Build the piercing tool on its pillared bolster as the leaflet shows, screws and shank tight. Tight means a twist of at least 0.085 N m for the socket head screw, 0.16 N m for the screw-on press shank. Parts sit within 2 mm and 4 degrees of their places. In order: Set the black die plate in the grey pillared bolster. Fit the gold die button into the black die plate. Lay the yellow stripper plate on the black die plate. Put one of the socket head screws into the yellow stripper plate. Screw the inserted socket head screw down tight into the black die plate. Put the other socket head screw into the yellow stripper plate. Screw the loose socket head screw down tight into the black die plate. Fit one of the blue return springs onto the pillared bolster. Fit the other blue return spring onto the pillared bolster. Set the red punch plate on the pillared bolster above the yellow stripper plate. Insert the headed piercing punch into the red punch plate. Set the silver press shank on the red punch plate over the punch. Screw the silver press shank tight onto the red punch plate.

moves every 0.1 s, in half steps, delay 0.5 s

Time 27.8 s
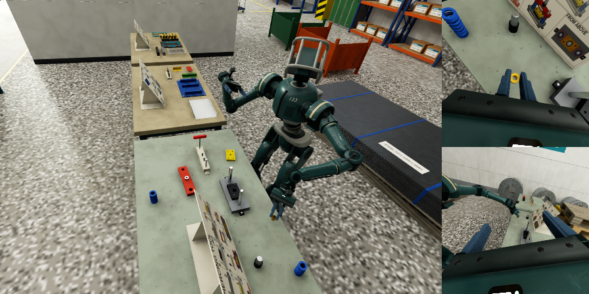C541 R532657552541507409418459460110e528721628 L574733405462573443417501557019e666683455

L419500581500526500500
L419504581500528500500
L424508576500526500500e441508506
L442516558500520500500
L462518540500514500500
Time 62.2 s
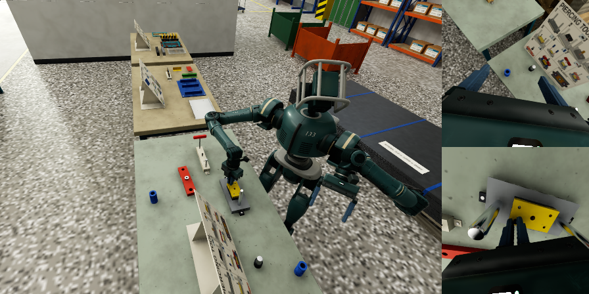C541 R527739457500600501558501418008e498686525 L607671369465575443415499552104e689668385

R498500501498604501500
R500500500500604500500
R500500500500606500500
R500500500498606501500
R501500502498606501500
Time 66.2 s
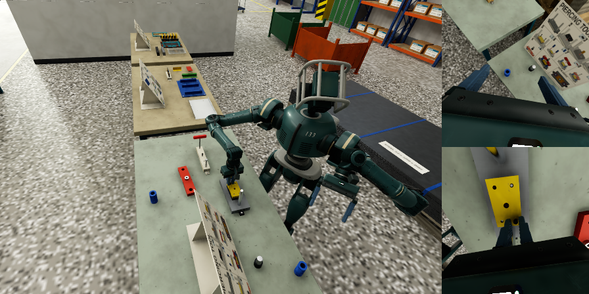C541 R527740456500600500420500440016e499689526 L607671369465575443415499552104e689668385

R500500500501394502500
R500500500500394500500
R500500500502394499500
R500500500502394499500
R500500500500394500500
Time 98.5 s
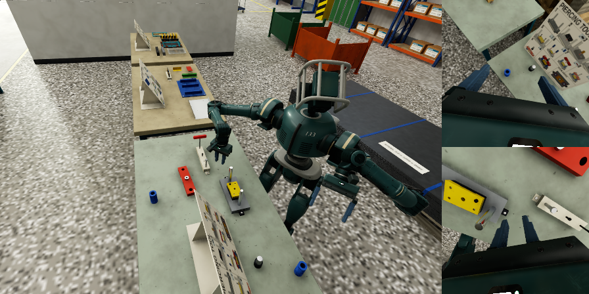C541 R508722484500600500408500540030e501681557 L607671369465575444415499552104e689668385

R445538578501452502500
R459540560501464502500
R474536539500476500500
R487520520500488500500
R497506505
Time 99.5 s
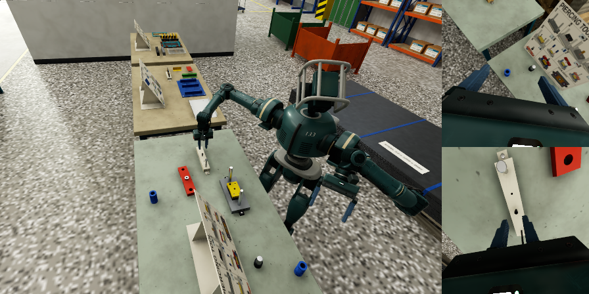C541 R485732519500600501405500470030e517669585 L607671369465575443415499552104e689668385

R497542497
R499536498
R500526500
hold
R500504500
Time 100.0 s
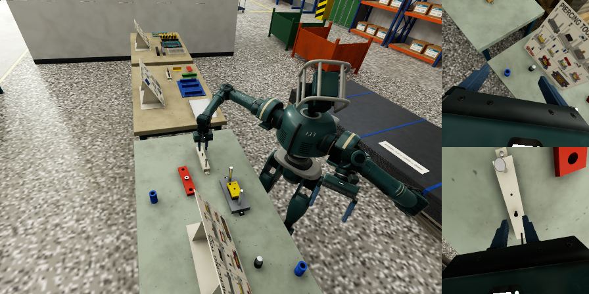C541 R484738518500600501405500470030e516670584 L607671369465575443415499552104e689668385

hold
R500500500501498502470
hold
R500498500500500500500
hold
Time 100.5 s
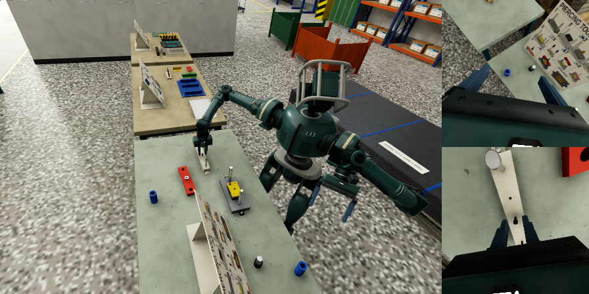C541 R484744518500600501405500470030e515671583 L607671369465575443415499552104e689668385

R500500500
hold
hold
hold
R500474500
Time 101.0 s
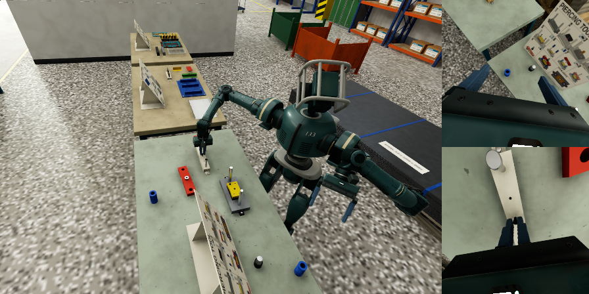C541 R484744518500600501405500469009e515671584 L607671369465575443415499552104e689668385

R499444498
R506420492
R513408482
R524406468
R533414455
R540422443
R546432437e458518439
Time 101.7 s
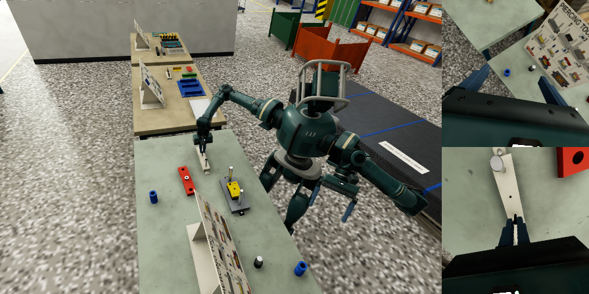C541 R484736518500600501405500469009e516670585 L607671369465575443415499552104e689668385

R549442432e455514430
R553452424e455510417
R556466421e458508412
R559478416e465492406
R561488416e470478411
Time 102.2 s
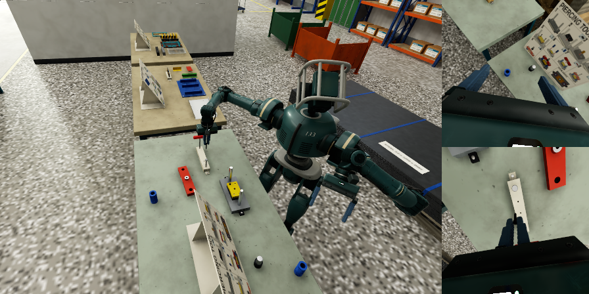C541 R493712506499600501405500469009e509673575 L607671369465575443415500552104e689667385

R561496416e480466414 Le500502500
R561508416e486466417
R559518416e492478413
R556532419e497496411
R555544422
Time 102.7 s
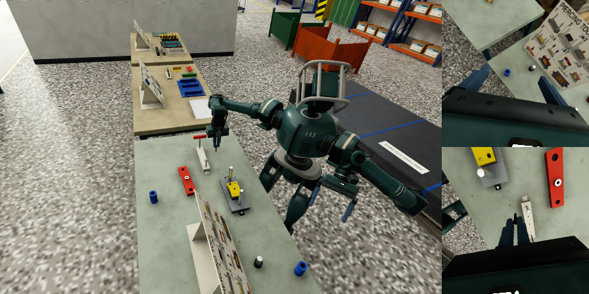C541 R507702487500600501405500469009e500674556 L607671369465575443415500552104e689668385

R552554427
R550562434
R545568439
R540572445
R530562458
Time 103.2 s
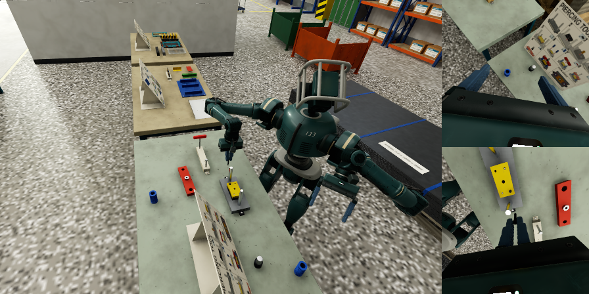C541 R523706464500600501405501469009e497668531 L607671369465575443415500552104e689668385

R519546474
R509524487
hold
hold
hold
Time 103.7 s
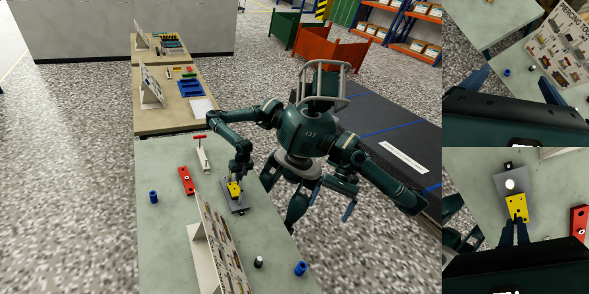C541 R537725445500600502405501469009e501676508 L607671369465575443415500552104e689668385

R500502500
R500506500
R500510500499500498500
R500512500
R498512501
R498512501
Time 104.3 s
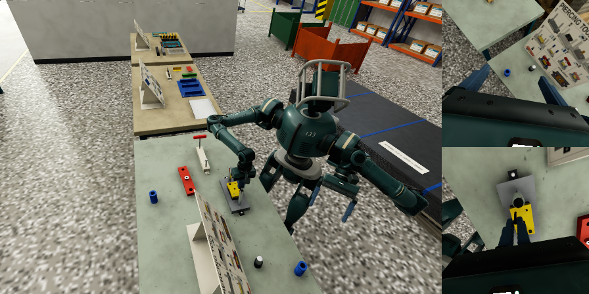C541 R539729442500600501405501469009e502678506 L607671369465575443415499552104e689668385

R500512500
R500510500
R500510500
R500510500
R500512500
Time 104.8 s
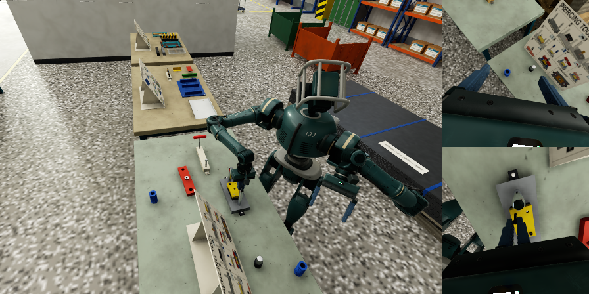C541 R539732442501600501405501469009e502680507 L607671369465575443415499552104e689668385

R500512500
R500512500
R500510500
R500510500
R500512500
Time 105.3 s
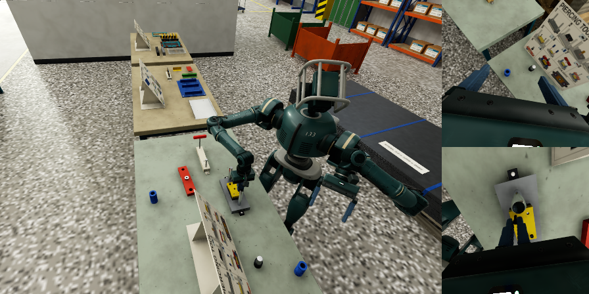C541 R539735442501600501405501469009e502681507 L607671369465575443415499552104e689668385

R500512500
R500510500
R500508500
hold
hold
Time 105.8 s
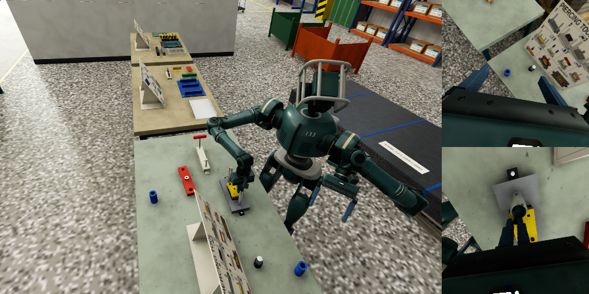C541 R539738442501600501405501469009e502683507 L607671369465575443415499552104e689668385

R499504498500544500500
R499504498500590500500
R499504498500606500500e502508499
R499504498500606500500
R499504498500606500500
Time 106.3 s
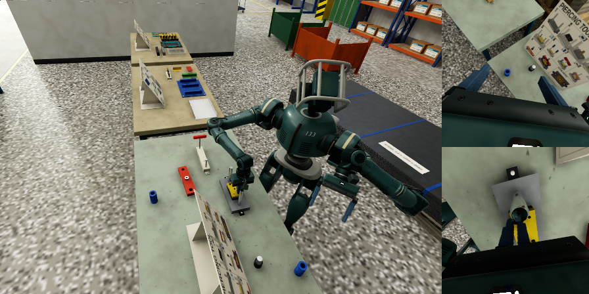C541 R539740442501600501405501469009e502683507 L607671369465575443415499552104e689668385

R499504498501606502500
R499504498501606502500
R499504498500606500500e502508499
R499504498500608500500
R499504498500608500500
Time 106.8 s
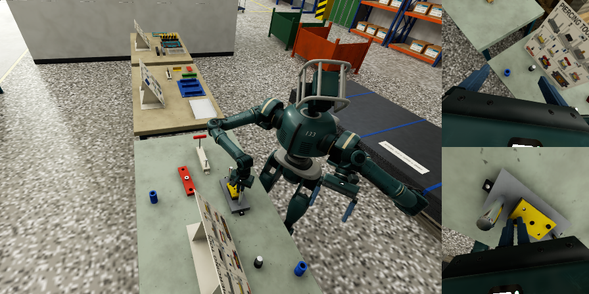C541 R539740443501600501413501549009e502685507 L607671369465575443415499552104e689668385

R499504498498606501500
R501504498500600500510
R501504498500562500507
R499504498500522500500
R500500500
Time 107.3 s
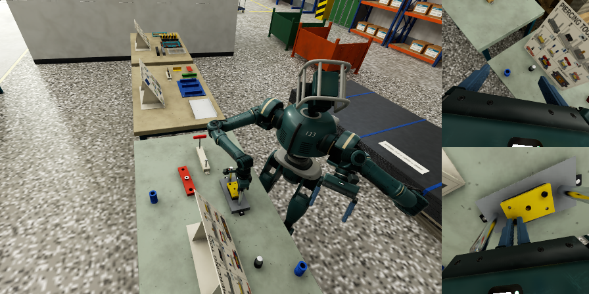C541 R539740443501600501494499600009e503688507 L607671369465575443415499552104e689668385

hold
R500496500
R500494500498494501500
R501494502498456501500
R499498502500416500500
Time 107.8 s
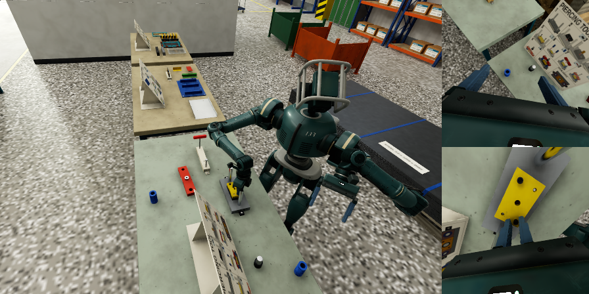C541 R539740442501600501550499587016e503690507 L607671369465575443415499552104e689668385

R498500501500398500500
R500500500500394500500
R500500500500392500500
R500500500500394500500
R500500500500394500500e498486499
R500500500500394500500
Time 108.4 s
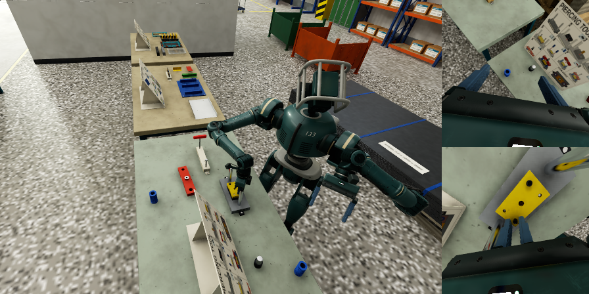C541 R539739443501600500510500600016e503689508 L607671369465575443415499552104e689668385

R500500500500396500500
R498502501500394500500
R500500500500394500500
R500500500500394500500
R500500500500394500500
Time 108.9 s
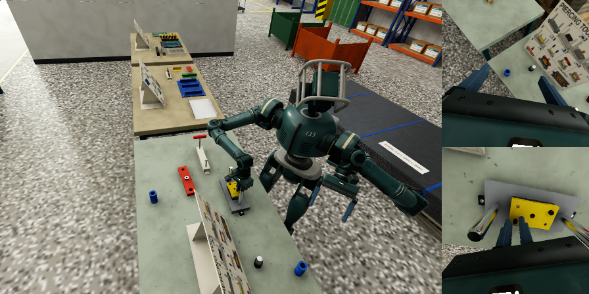C541 R539739442501600500420501561016e502685508 L607671369465575443415500552104e689668385

R500500500500394500500
R500500500499394498500
R500500500499394498500
R500500500500394500500
R500500500500394500500e499484496
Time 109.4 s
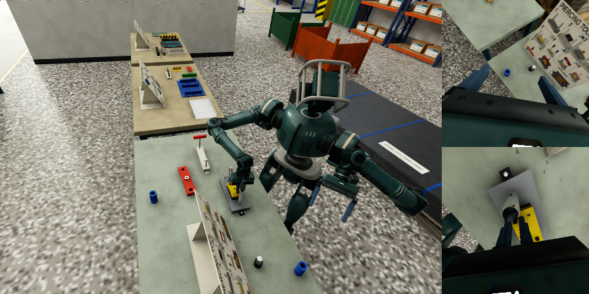C541 R539740443501600501406501465016e502683507 L607671369465575443415499552104e689668385

R500500500500394500500
R500500500500394500500
R500500500500396500500
R500500500500394500500
R500500500500394500500
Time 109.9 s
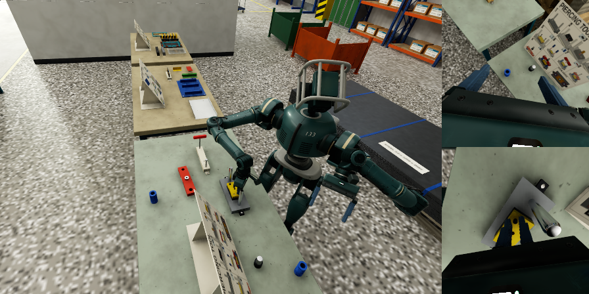C541 R539740443501600501479501402016e502681507 L607671369465575443415499552104e688668385

R500500500500394500500
R500500500500394500500
R500500500500400500500
R500500500500440500500
R500500500500478500500
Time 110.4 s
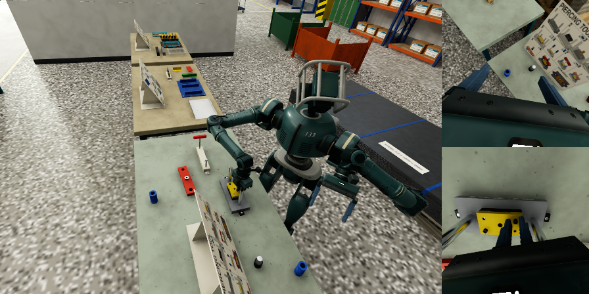C541 R539740443501600501572500430016e502679507 L607671369465575443415499552104e688668384

hold
R500500500500502500484
R500500500500502500500
hold
hold
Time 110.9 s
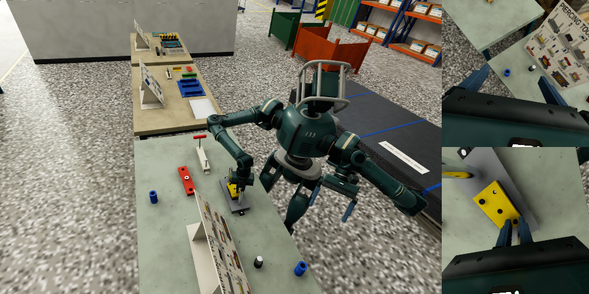C541 R539739442501600500600499499016e501678507 L607671369465575443415499552104e688668384

hold
hold
R500500500500544500500
R500500500500590500500
R500500500500604500500e500498500
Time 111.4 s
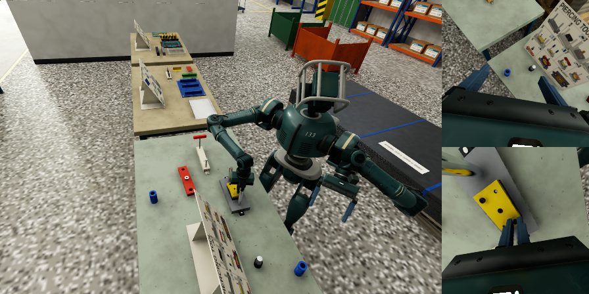C541 R539739442501600500600499500009e501678507 L607671369465575443415499552104e688668384

R500500500500606500500
R498500501500606500500
R498500501500606500500
R498500501500606500500
R500500500500604500500
R500500500500604500500
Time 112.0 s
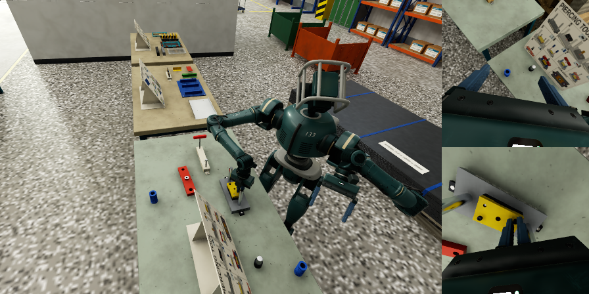C541 R539740442501600500575500433009e502679507 L607671369465575443415499552104e688668385

R500500500500606500500
R498500501500606500500
R498500501500604500500
R500500500500606500500
R500500500500606500500e500500500
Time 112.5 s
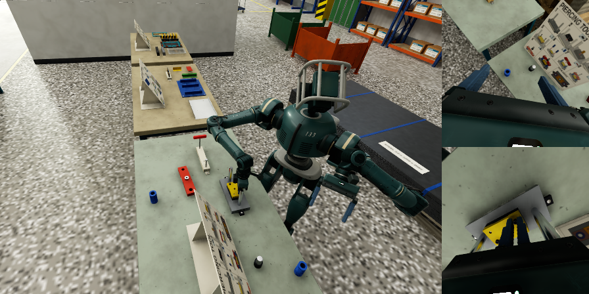C541 R539740442501600501494501400009e502681507 L607671369465575443415499552104e688668385

R500500500500606500500
R500500500500604500500
R500500500500604500500
R500500500500606500500
R500500500500606500500
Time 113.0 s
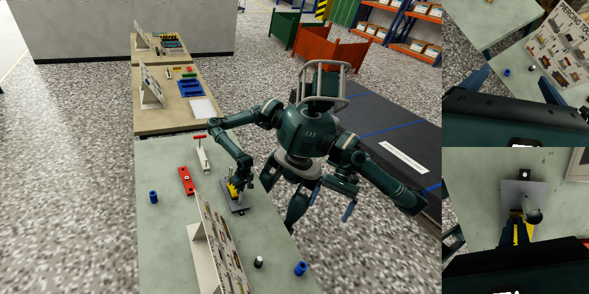C541 R539740442501600500408501461009e502683507 L607671369465575443415499552104e688668385

R500500500500606500500
R500500500500606500500
R500500500500606500500
R500500500500604500500e500502500
R500500500500606500500
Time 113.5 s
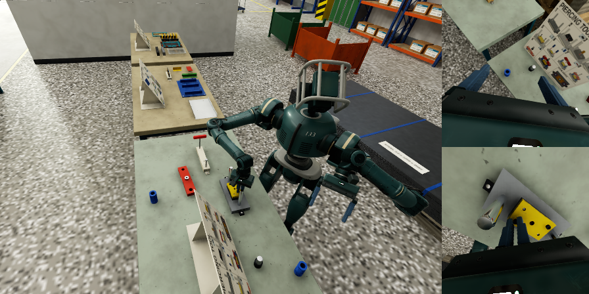C541 R539740442501600500417501556009e502685508 L607671369465575443415499552104e689668385

R500500500499604498500
R500500500499598498510
R500500500500560500507
R500500500500522500500
hold
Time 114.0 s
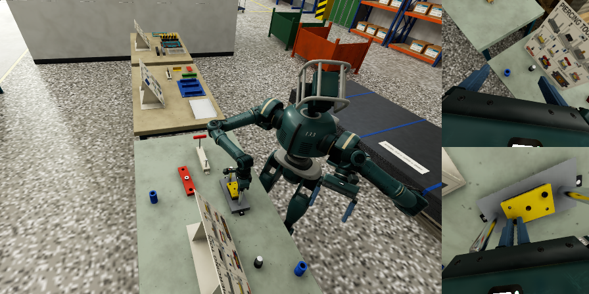C541 R539740443500600500493500600009e503687508 L607671369465575443415499552104e688668385

R500500500500492500500
R502500499500454500500
R502500499500416500500
R500500500500398500500
R498500501500394500500
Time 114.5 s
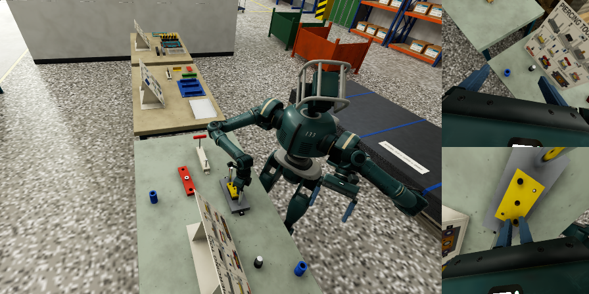C541 R539740443501600500549499587016e503689508 L607671369465575443415499552104e688668385

R500500500500394500500
R500500500500394500500
R500500500500394500500
R500500500498394501500
R500500500498394501500
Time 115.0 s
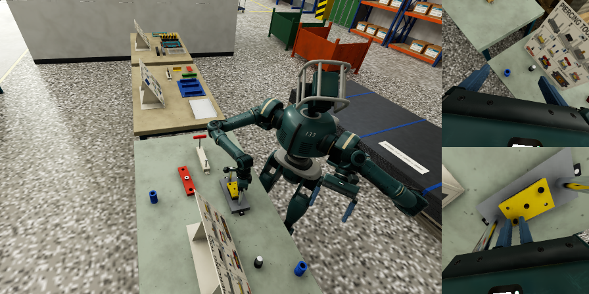C541 R539740442501600500477500597016e503687508 L607671369465575443415499552104e688668385

R500500500500394500500
R500500500500394500500
R500500500500394500500
R500500500500394500500e498482499
R500500500500394500500
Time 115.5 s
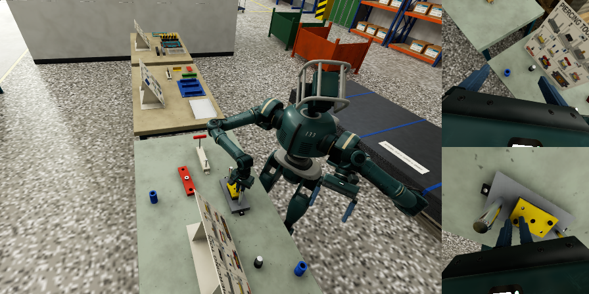C541 R539740442501600500409501542016e502686508 L607671369465575443415499552104e688668385

R500498500500396500500
R500500500500394500500
R500500500500394500500
R500500500500394500500
R500500500500396500500
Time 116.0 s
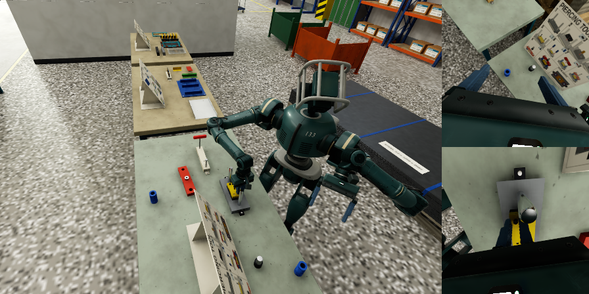C541 R539740442501600500416501446016e502683507 L607671369465575443415499552104e688668385

R500500500500394500500
R500500500500394500500
R500500500500394500500
R500500500500394500500
R498500501500394500500
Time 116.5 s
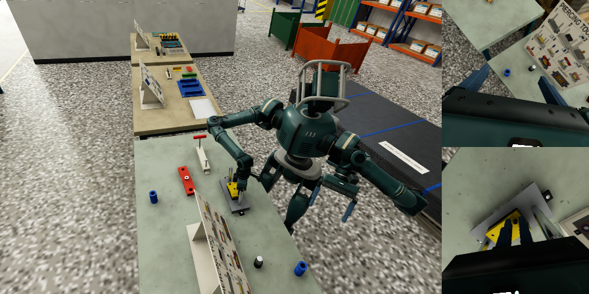C541 R539740442501600500510500401016e502680507 L607671369465575443415499552104e688668385

R498500501500394500500
R500500500500400500500
R500500500500438500500
hold
R500500500500498500500
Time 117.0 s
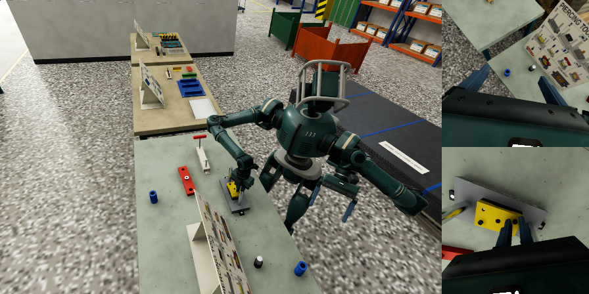C541 R539740442501600500585499447016e502679507 L607671369465575443415499552104e688668385

R500500500500500500484
hold
hold
hold
hold
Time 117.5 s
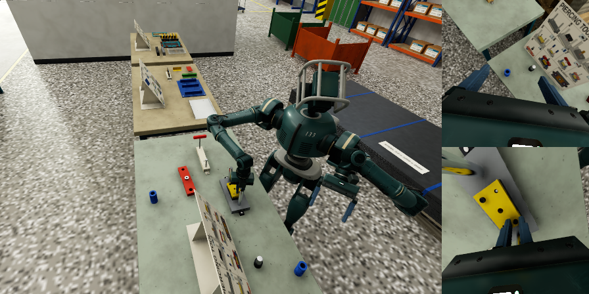C541 R539740442501600500600499502016e501678507 L607671369465575443415499552104e688668385

hold
R500500500500544500500
R500500500500590500500e500498500
R500500500500606500500
R500500500500606500500
R500500500500606500500
R500500500500606500500
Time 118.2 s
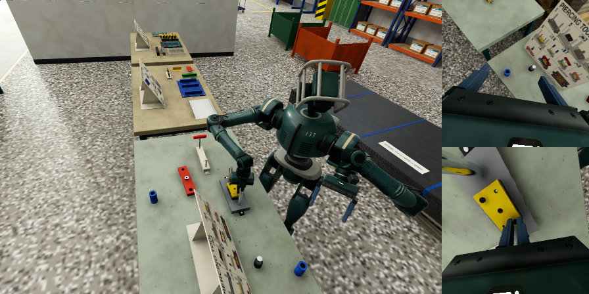C541 R539740442501600500600499498008e501679507 L607671369465575443415499552104e688668385

R500500500500606500500
R500500500499604498500
R500500500500606500500
R500500500500606500500e500502500
R500500500500606500500
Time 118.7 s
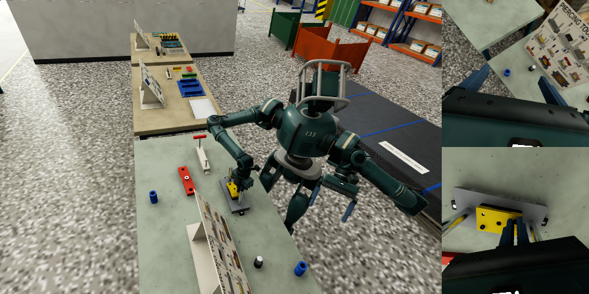C541 R539740442501600500561500421008e502679507 L607671369465575443415500552104e689668385

R500500500500606500500
R500500500500606500500
R500500500500604500500
R500500500500606500500
R500500500500606500500
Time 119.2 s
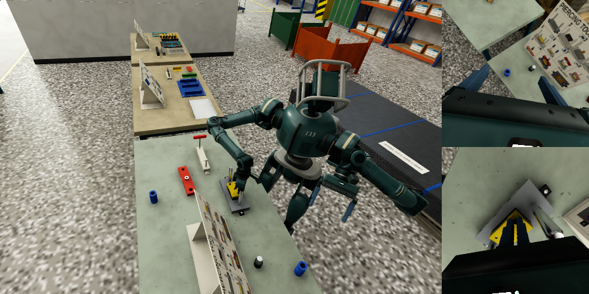C541 R539740442501600500456501410008e502682507 L607671369465575443415499552104e689668385

R500500500500604500500e500502500
R500500500500604500500
R500500500500606500500
R500500500500606500500
R500500500500606500500
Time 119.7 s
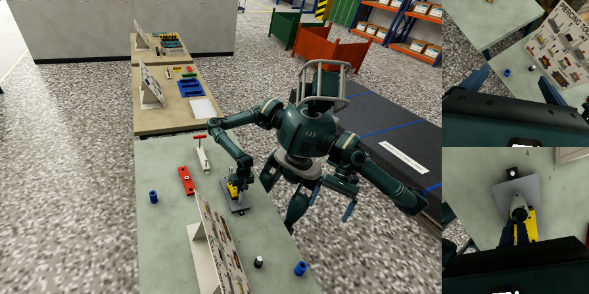C541 R539740442501600500401501490008e502684507 L607671369465575443415499552104e689668385

R500500500500606500500
R500500500499606498500
R500500500499606498500
R500500500500604500500
R500500500500598500510e502506499
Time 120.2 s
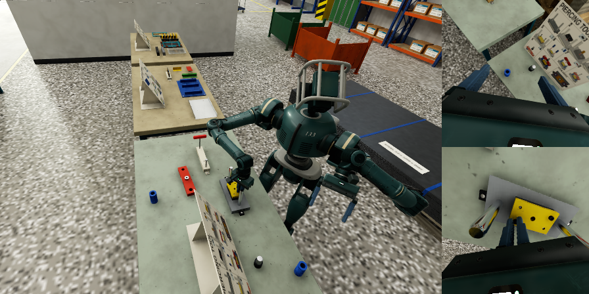C541 R539740442501600500438500578008e502686508 L607671369465575443415499552104e688668385

R502500499500562500508
R500500500500522500500
R500500500
R500500500500492500500
R500500500500454500500
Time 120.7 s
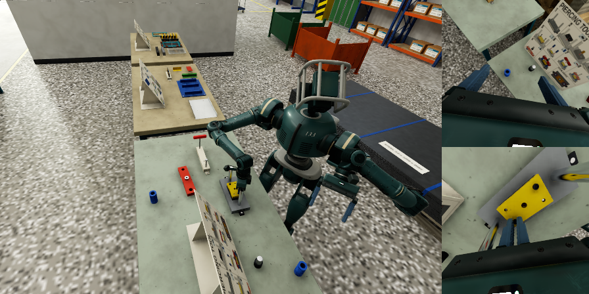C541 R539740443501600500532500595008e503690508 L607671369465575443415499552104e688668385

R500500500500414500500
R500500500500398500500
R500500500500394500500
R500500500500394500500
R500500500500396500500
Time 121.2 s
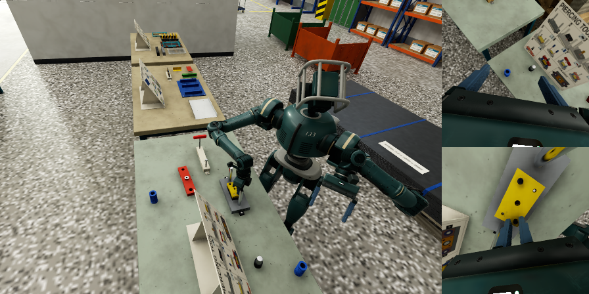C541 R539740442501600500547500588016e503690508 L607671369465575443415499552104e688668385

R500500500500394500500
R500500500498394501500
R500500500498394501500
R498500501501392502500e498484499
R500500500500394500500
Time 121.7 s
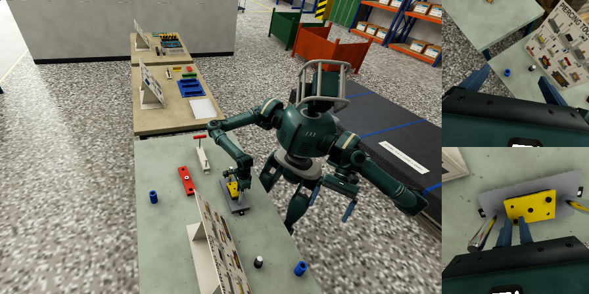C541 R539740442501600500450500586016e502687508 L607671369465575443415499552104e689668385

R500500500500396500500
R500500500500396500500
R500498500500394500500
R500500500500394500500
R500500500500394500500
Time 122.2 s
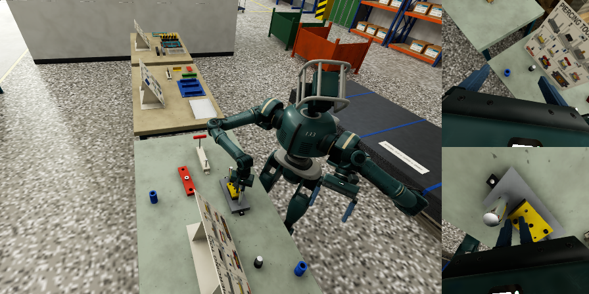C541 R539740443501600500401501513016e502684507 L607671369465575443415499552104e689668385

R500500500500394500500
R500500500500394500500
R500500500500394500500
R500500500500396500500
R500500500500394500500
